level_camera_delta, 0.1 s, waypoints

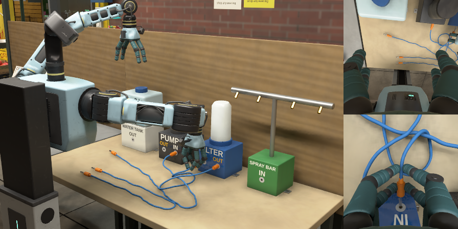R 82 680 1658, -5 100 -5, -74 0 68, 2, tips 18 -8 132, 19 10 132, -19 12 129, -19 -12 129. L -182 279 1905, 0 100 0, 79 0 -61, 112, tips 19 66 131, 19 -66 131, -19 -66 131, -19 66 131. Base. Camera 735, 0 27 96, 100 1 0

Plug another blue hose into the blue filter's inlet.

R512500510501499499499t500539469i500450449m500455460r500544460 L499500500500500500500 B500500500
